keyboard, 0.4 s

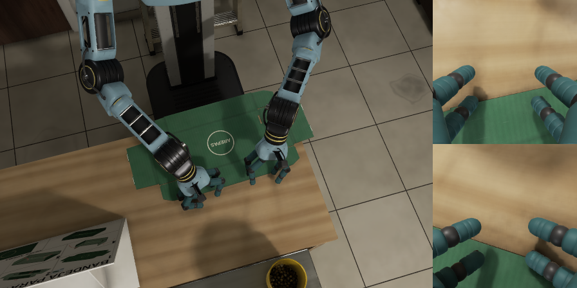R -24 1153 277, 40 88 -26, -82 22 -52, 40, tips 19 -28 112, 19 28 112, -19 28 112, -19 -28 112. L 134 1132 335, -15 85 -51, -97 -23 -11, 59, tips 19 38 132, 19 -38 131, -19 -38 131, -19 38 131. Base. Camera 1165, 0 93 36, 100 0 0

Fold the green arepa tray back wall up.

R> a6 f2 w21 q16 j4 x1 middle 0 1 1 L> a7 f1 w11 i1 e8 l1
